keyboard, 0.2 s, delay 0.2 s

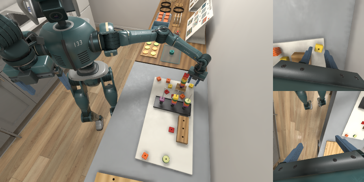R -307 367 275, 0 100 0, 98 0 18, 110. L 391 741 597, 0 100 0, 83 0 -56, 41. Base. Camera 1659, -1 81 58, 100 1 0

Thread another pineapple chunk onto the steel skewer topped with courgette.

L> f9
